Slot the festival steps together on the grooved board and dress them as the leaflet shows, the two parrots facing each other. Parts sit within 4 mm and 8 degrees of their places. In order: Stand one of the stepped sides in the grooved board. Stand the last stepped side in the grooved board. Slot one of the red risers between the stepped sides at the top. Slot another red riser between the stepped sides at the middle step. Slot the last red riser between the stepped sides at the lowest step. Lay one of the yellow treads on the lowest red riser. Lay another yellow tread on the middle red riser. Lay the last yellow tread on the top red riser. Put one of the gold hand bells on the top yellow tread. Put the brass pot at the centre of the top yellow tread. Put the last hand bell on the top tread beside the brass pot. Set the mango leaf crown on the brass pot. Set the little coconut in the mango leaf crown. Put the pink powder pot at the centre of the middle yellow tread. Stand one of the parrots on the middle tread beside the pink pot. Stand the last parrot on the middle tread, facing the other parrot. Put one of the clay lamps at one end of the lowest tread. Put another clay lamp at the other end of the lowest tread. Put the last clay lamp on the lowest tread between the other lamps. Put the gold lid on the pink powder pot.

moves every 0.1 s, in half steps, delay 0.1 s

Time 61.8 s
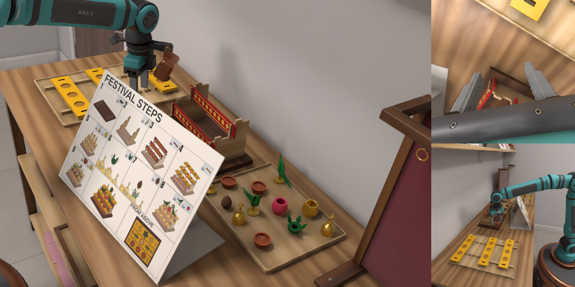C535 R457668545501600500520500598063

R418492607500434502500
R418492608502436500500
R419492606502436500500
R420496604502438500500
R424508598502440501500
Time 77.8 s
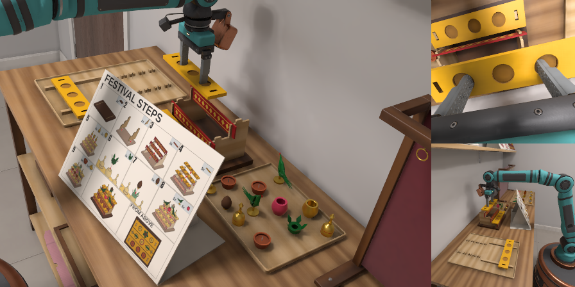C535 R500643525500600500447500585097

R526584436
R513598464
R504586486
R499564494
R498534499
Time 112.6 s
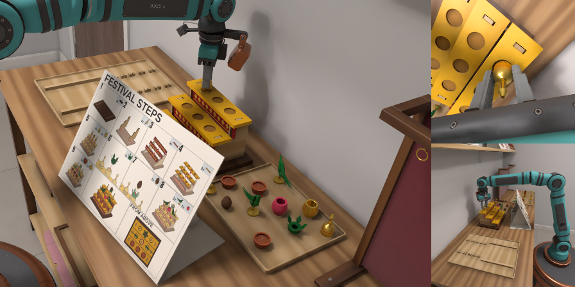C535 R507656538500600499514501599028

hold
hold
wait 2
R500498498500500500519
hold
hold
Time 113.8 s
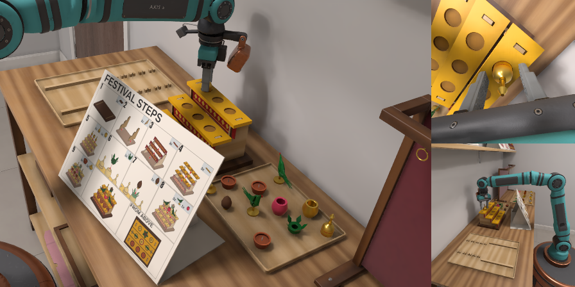C535 R507654538501600499514500599047

R514392472500504500500
R531410445500508500500
R548450418500512500500
R559492401500516500500
R562524395500518500500
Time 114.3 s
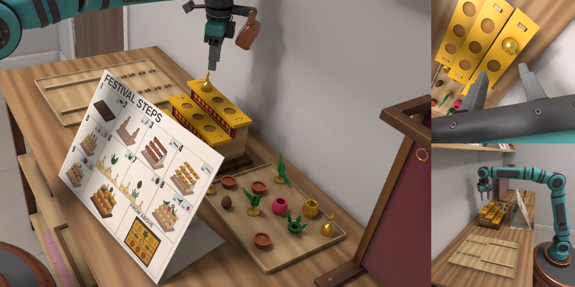C535 R513635529501600500519500598047

R562540393500516500500
R561546395500516500500
R562546397500516500500
R564548398500516500500
R567546399500516500500
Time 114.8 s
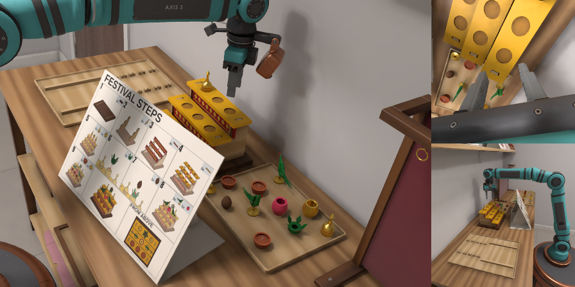C535 R526643509500600500530500595047

R569546400499516498500
R573546403499518498500
R574548406497518499500
R579548409498518501500
R580548412500516500500
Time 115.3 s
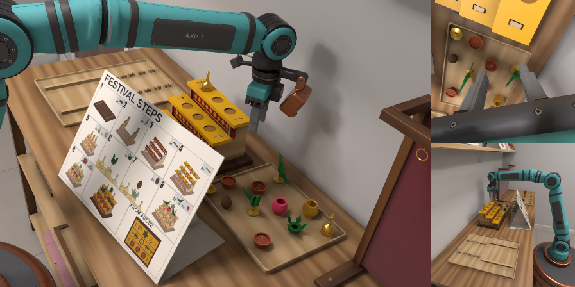C535 R542654487500600500542500591047

R585548415500516500500
R587546417499516498500
R590546419499516498500
R588546424499516498500
R585542432500516500500
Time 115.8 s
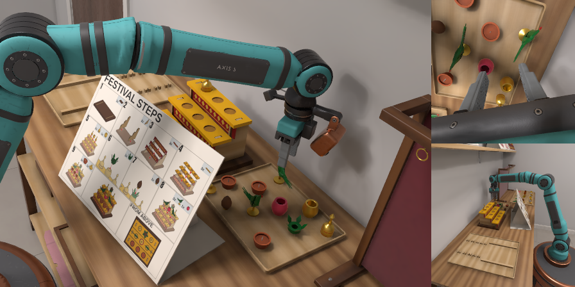C535 R561665469500600500553500585047

R573536444500514500500
R556528458499510498500
R535516474
R515506486499502498500
hold
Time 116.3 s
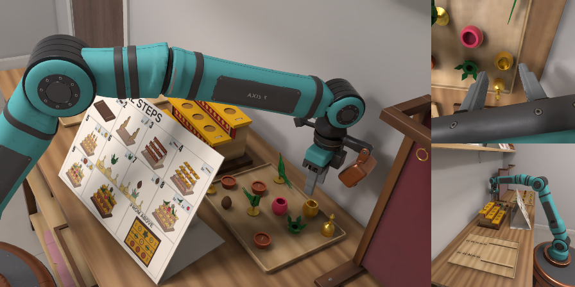C535 R576673457500600500561500579047

R497498500
hold
hold
hold
R500522500
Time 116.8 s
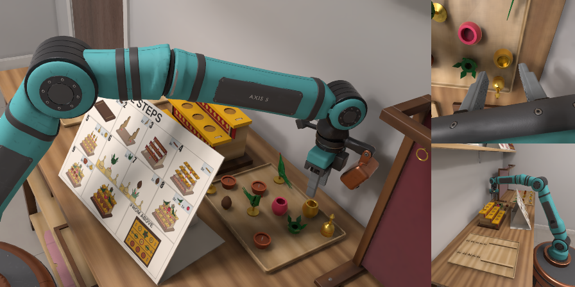C535 R576673457500600500561500579047

R499546498
R499572498
R499578498
R498568501
R498550501
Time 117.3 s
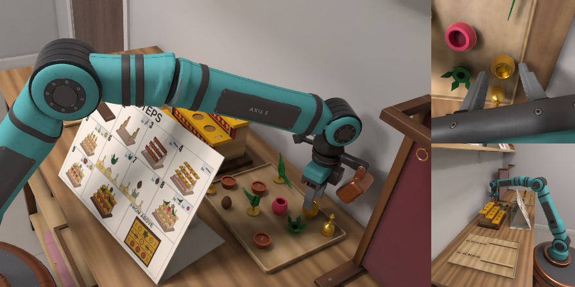C535 R576686456500600500561500579047

R498524501
R497508500
hold
hold
R499498498500500500460
R497498500500500500460
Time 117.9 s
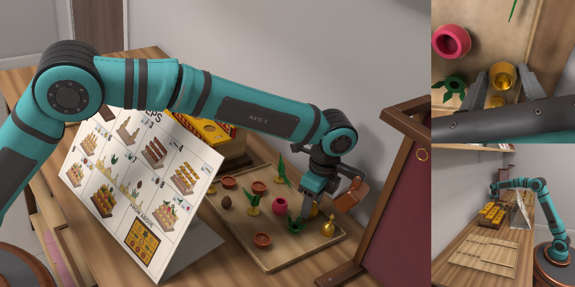C535 R576691457500600500561500579047

R497498500500500500460
hold
R498492501
R498468501
R497438502
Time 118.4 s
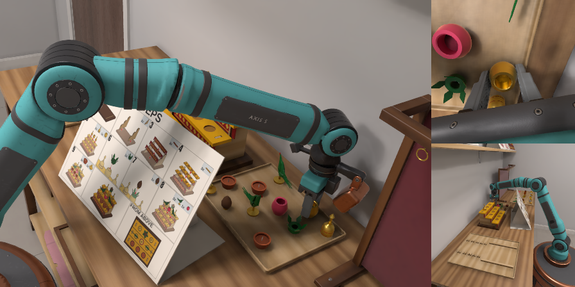C535 R576691457500600500561500579039

R487404513
R472388529
R450396554
R432416575
R420434590
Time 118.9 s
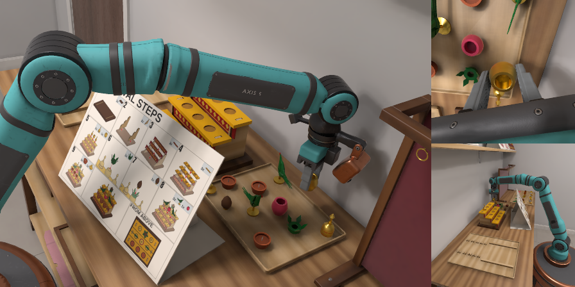C535 R571671462500600500561500579039

R414444594
R412446596
R412448596
R413448597
R414450594
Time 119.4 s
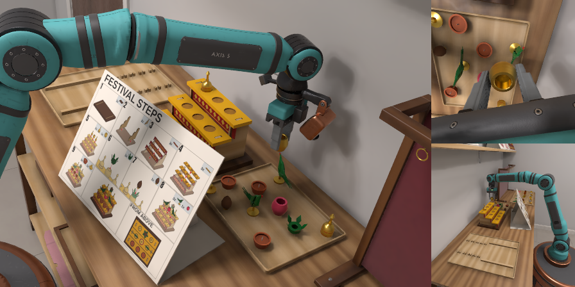C535 R551658485500600499561500579039

R413448597
R414448595
R412448596
R414448595
R412450596
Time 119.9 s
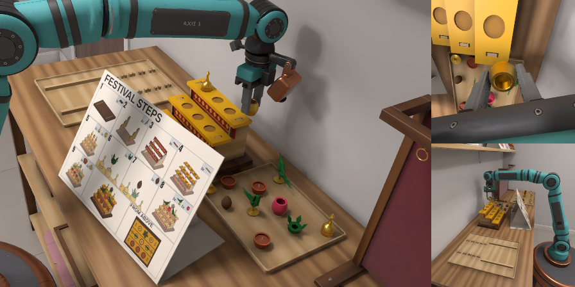C535 R534649504500600499561501579039

R414456594
R419484585
R434518571
R457542546
R479546522
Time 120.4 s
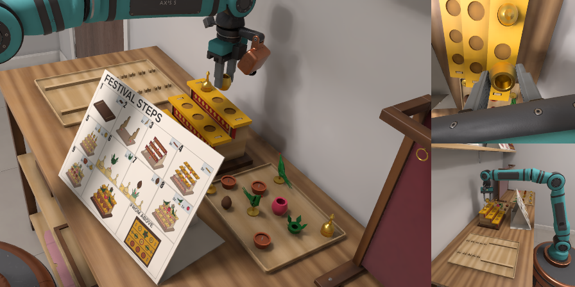C535 R517645524500600499561501579039

R491530505
hold
hold
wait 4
R499496496
hold
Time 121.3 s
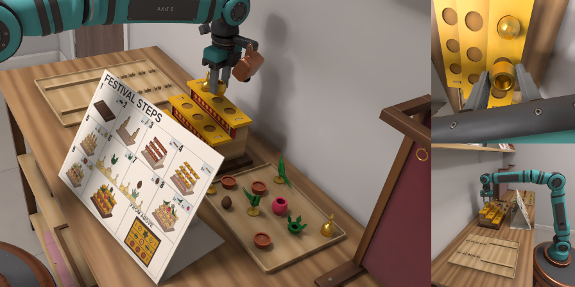C535 R515651525500600500561501579039

hold
hold
R500512497
R499524496
R499532496
R499524498
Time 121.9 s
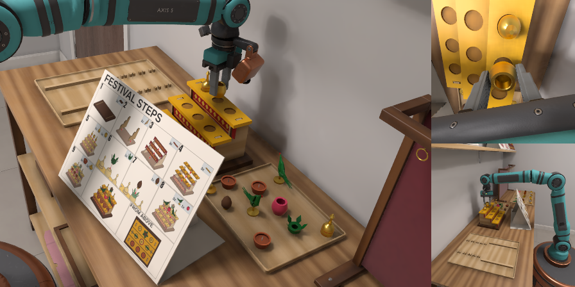C535 R516653525500600499561501579039

R499514498
R499504498
hold
hold
R499498498500500500510
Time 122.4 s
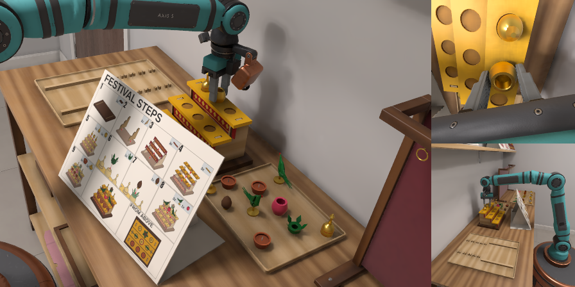C535 R516656525500600500561501579039

R499498498500500500508
hold
hold
R498482497
R498458497
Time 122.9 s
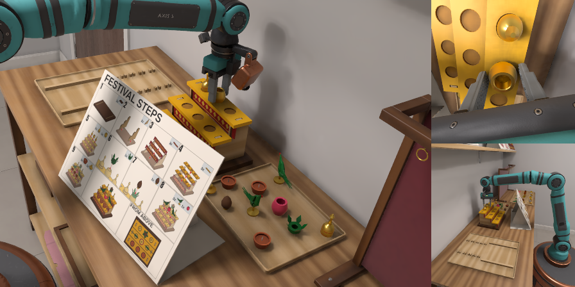C535 R516656525500600499561501579047

R507430487502504499500
R523416467500512500500
R544432443500520500500
R564472420500528500500
R575510406500532500500
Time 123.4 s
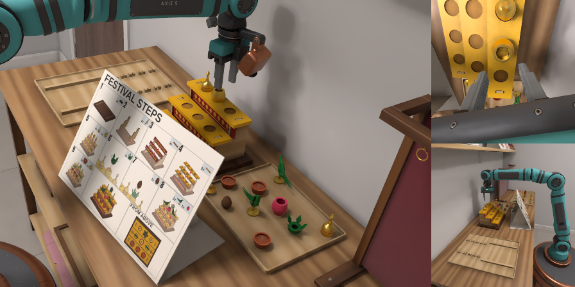C535 R520643519500600500567500574047

R579532400500534500500
R578536400499534499500
R579538402498536499500
R579538401498536499500
R578538401500536500500
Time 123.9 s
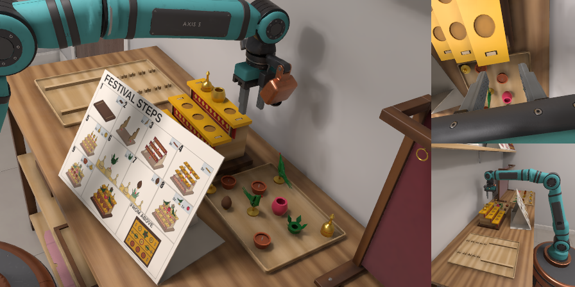C535 R538650498500600500584501554047

R579538401501534498500
R578536401501534498500
R577536401499534497500
R579538403498534499500
R578538402498534499500
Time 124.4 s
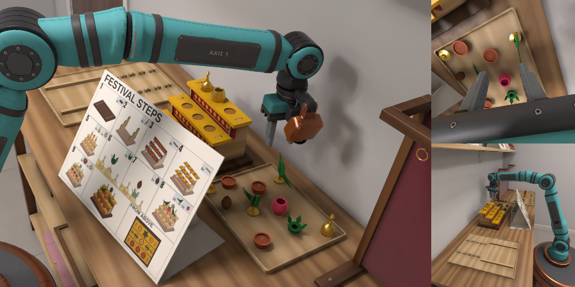C535 R555659477500600500595500530047

R578538402500534500500
R578538403500536500500
R579538402498536500500
R576536405498534500500
R572534409498532498500
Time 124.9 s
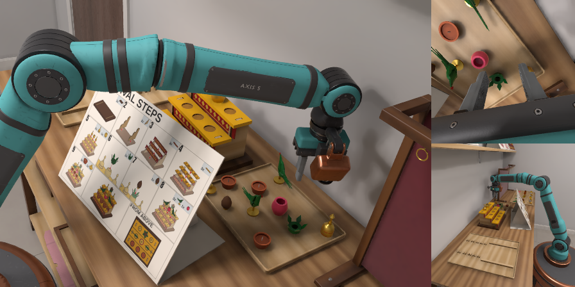C535 R575668453499600500600501501047

R561530423500526498500
R546522442500520498500
R527512466500512500500
R512504483
hold
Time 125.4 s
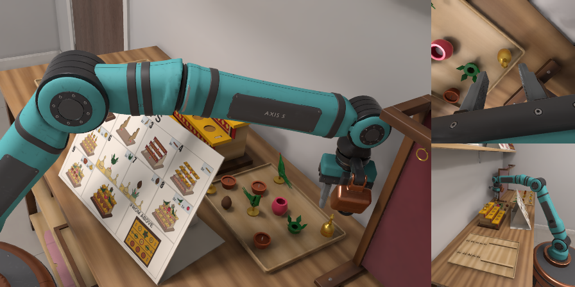C535 R585673441500600500599501487047

hold
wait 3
R497496504
hold
hold
hold
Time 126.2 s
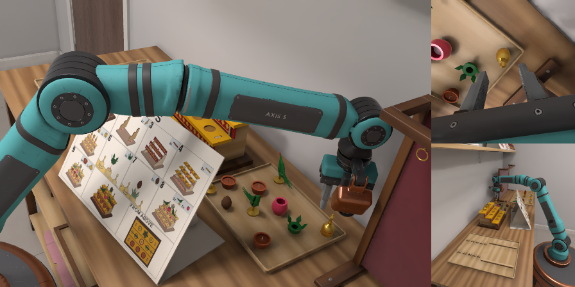C535 R585673442500600500599500487047

hold
R498522502500502500490
R498548502
R498574502
R500578500
R498566500
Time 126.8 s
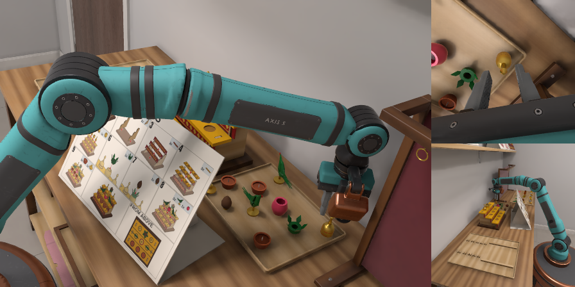C535 R585682442499600500599501486037

R498550500
R498526500
R498510500
hold
hold
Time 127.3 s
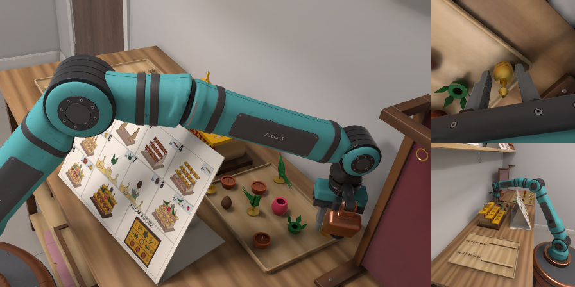C535 R585691442499600500599501486037

hold
R498496500500500498463
hold
hold
hold
R498484502
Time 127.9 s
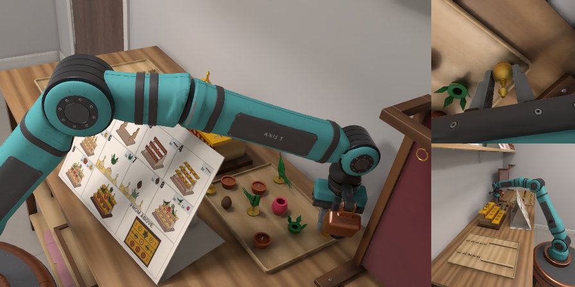C535 R585691442500600500599500486028

R496458503
R484434516
R463422540
R441426567
R427434583
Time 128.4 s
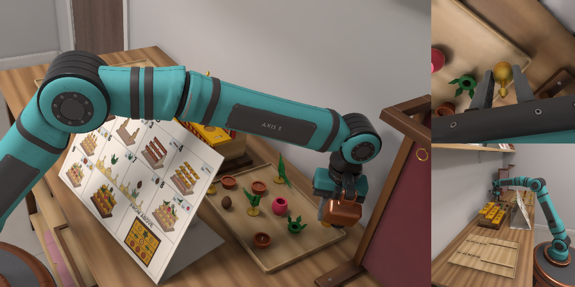C535 R581681446500600500599500486028

R422444590
R420448592
R418446592
R418446592
R418446590
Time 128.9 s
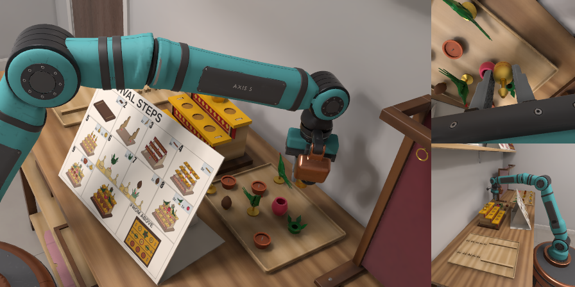C535 R566670463501600500599499486028

R420448592
R420448592
R420448590
R420446590
R420446590
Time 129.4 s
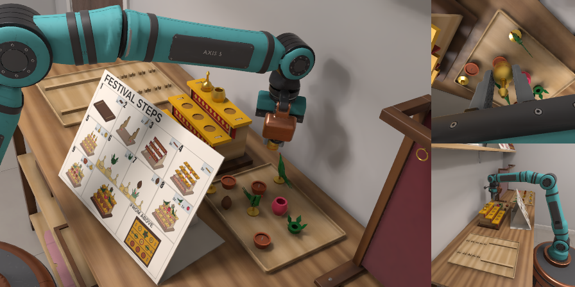C535 R549659483501600499599499486028

R420446590
R420448590
R422456588
R425470583
R441494565
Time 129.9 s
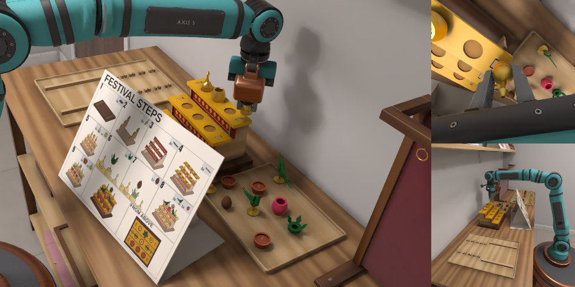C535 R532648503501600499599499486028

R463518540
R484526514
hold
hold
hold
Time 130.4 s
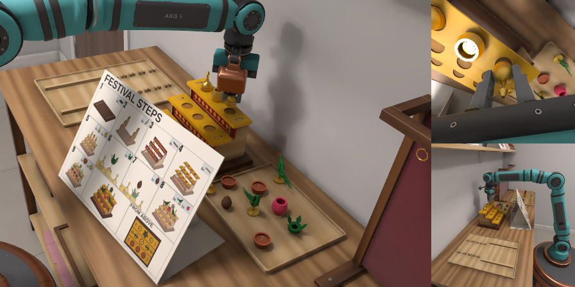C535 R524651512500600500599500486028

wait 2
R499498496
R501498494
hold
R499496496
hold
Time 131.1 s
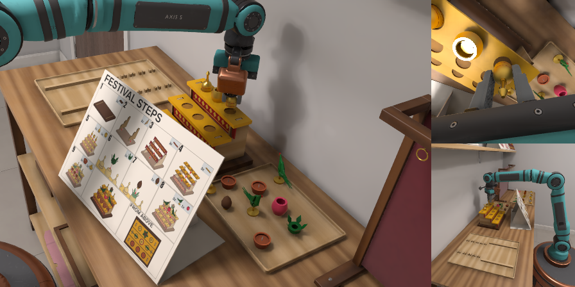C535 R524651512500600500599500486028

hold
R498510498
R497524496
R497532496
R500526498
R500514498
hold
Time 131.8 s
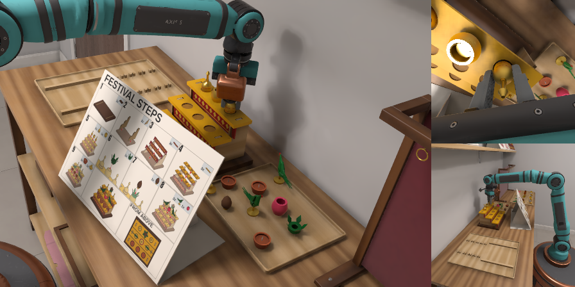C535 R524655512500600500599500486028

hold
hold
R498498498500500500534
hold
hold
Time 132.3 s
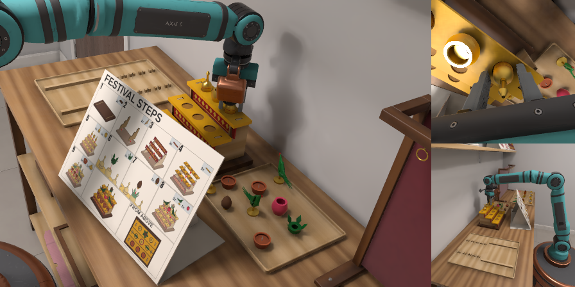C535 R524656512500600500599500486062

hold
R499480496
R499454496
R511440476
R528450444500502500500
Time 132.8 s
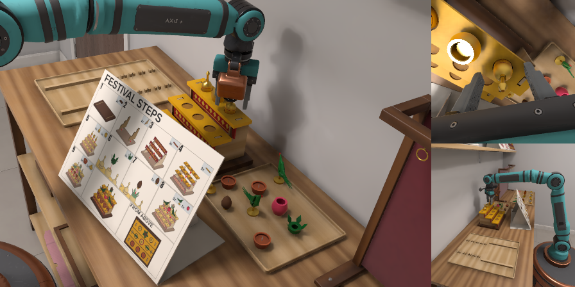C535 R524651511500600500599500486062

R550482410500504500500
R559514393500506500500
R564534387
R563542387500504500500
R564544386500504500500
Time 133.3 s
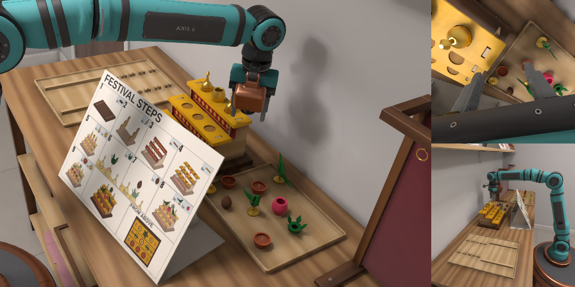C535 R537653490500600500599500483062

R564546386500506500500
R565546385
R564544384498506498500
R565544385
R563546387498506498500
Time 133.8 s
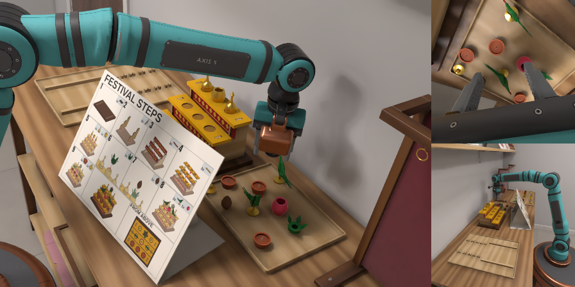C535 R550662467500600500598500480062

R562544389
R561542393500504500500
R551536409500504500500
R539526429
R523516458
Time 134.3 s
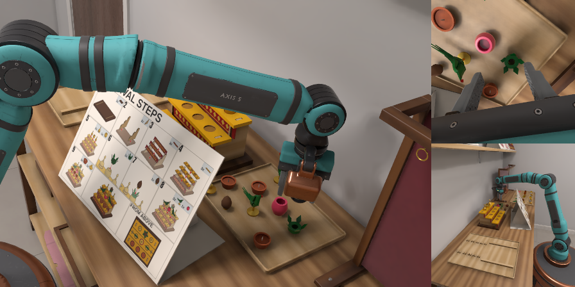C535 R564673443499600500597501477062

R509504479
R502500493
hold
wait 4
R497498505
hold
